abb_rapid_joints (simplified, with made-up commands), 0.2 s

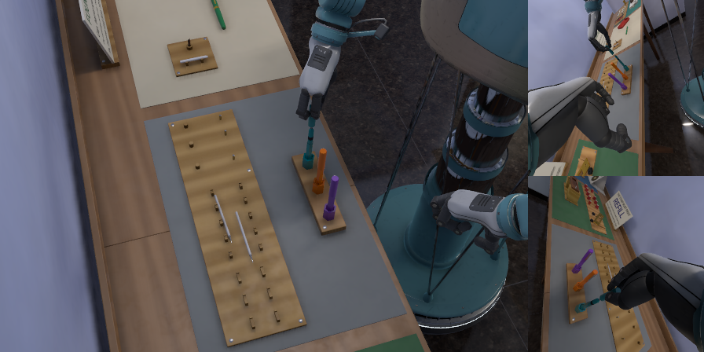R joints -10 47 -21 131 15 -65 35, 338 -249 190, 3 -1 -100, 98 18 3, 4, tips 16 36 124, 22 53 125, 4 57 125. L joints 79 37 -108 91 -69 37 126, 421 99 206, 0 0 -100, 0 100 0, 29, tips 16 -17 107, 16 -77 108, 6 -44 75. Torso joints 496. Base. Camera 1018 160 1097, -45 -35 -82, -62 79 0
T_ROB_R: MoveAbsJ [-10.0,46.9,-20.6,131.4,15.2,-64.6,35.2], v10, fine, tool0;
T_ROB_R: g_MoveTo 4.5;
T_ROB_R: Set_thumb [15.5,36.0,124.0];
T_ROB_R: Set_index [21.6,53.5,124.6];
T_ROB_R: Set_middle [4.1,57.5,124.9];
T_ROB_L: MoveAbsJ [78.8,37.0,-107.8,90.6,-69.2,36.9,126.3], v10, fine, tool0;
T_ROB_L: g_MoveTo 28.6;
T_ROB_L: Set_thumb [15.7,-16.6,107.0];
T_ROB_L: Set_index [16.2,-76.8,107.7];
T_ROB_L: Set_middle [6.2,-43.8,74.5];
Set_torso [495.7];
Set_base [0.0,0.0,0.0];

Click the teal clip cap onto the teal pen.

T_ROB_R: MoveAbsJ [-11.5,46.1,-20.8,130.9,12.5,-62.7,35.4], v40, fine, tool0;
T_ROB_R: g_MoveTo 0.0;
T_ROB_R: Set_thumb [16.2,45.1,121.3];
T_ROB_R: Set_index [21.0,48.9,122.9];
T_ROB_R: Set_middle [4.5,51.7,122.2];
T_ROB_L: MoveAbsJ [78.8,37.0,-107.8,90.5,-69.1,37.0,126.2], v10, fine, tool0;
T_ROB_L: g_MoveTo 29.1;
T_ROB_L: Set_thumb [15.4,-15.9,106.5];
T_ROB_L: Set_index [16.4,-76.5,107.7];
T_ROB_L: Set_middle [6.3,-44.1,74.0];
Set_base [0.1,-0.2,0.0];
